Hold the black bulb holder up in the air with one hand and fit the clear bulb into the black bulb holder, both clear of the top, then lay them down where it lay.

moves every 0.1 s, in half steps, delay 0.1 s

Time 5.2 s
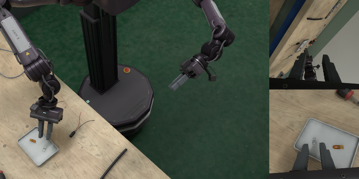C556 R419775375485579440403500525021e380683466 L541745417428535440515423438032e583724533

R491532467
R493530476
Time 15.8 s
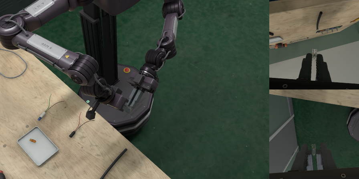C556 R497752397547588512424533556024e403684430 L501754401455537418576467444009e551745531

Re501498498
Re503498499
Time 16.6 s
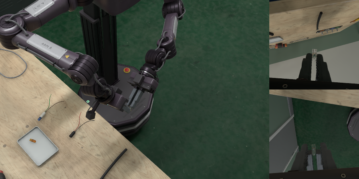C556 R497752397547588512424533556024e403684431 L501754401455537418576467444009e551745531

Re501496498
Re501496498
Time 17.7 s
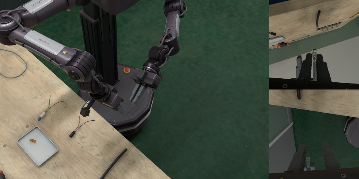C556 R488755396541591504425531559032e398678435 L505752407453532418570458443009e556747538

R429534504458492557500 L520488527475518484500e531494519
R431542513455488562500 L521490528474518486500
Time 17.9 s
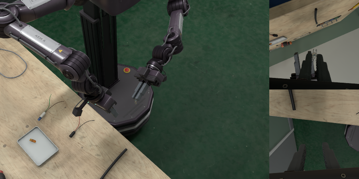C556 R481756394535594498426529561032e398670437 L507751410449527418563448443009e560747540

R434548516454486564500 L521492528472518485500
R434550516457488561500 L521492528473518483500
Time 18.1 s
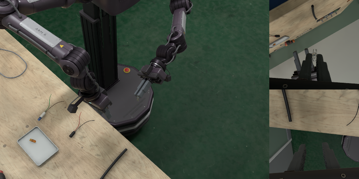C556 R475759393522597488422525558032e402660436 L510750412445522420556438445009e563746543

R434546512462492552500 L520492527473518483500
R435538506469498540500 L520492527472518485500
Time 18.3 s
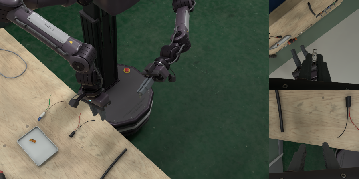C556 R470762394507597478418518554032e406657434 L511750415442519421550431447009e565745544

R438528500475504529500 L518492526474518486500
R439524499478504527500 L517490528475518484500
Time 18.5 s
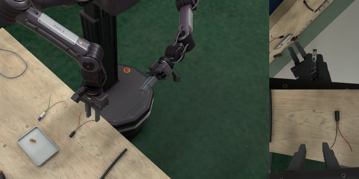C556 R462768394490593464414510551032e412658429 L515749418436513424540421453009e570743546

R443522500478504527500e531524469 L519490528473518483500
R447522501479504525500e542524466 L523492529472518485500
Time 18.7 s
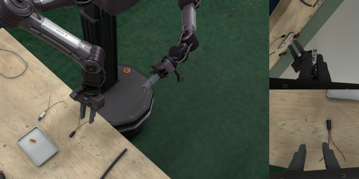C556 R455771394480588457414506552032e415660426 L516748421432510427532415459009e573741547

R461518501484502521500 L524494527474516486500
R472512501488502514500 L519492524476516485500
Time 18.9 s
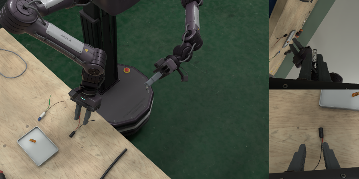C556 R450773393472582451415502552032e418663423 L519747424428507431524409466009e576739548

R483504502493502508500 L512492520482514488500
L509494516486510492500
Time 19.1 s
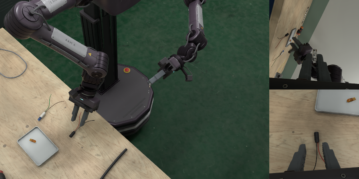C556 R448775393468579448415500553032e420664422 L521746426424505435517405473009e579737548

R498498504
L502498505496502498500
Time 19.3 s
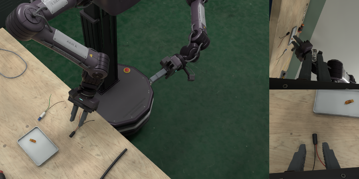C556 R447774393467579448415500553032e421664422 L522746427423504437514404476009e579736548

hold
hold
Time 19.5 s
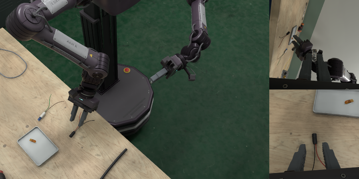C556 R447775393467579448415500553032e421664422 L522746427422504437513404477009e579736548

R496504495500500500492 L502498508496502498500
R488512489 L507496513491506495500
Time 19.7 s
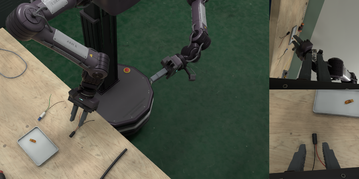C556 R447775393467579448415500553032e421664422 L522746427422504437513403477009e580736548

R483520481 L513496518482512490500
R482528474 L516498525477514487500
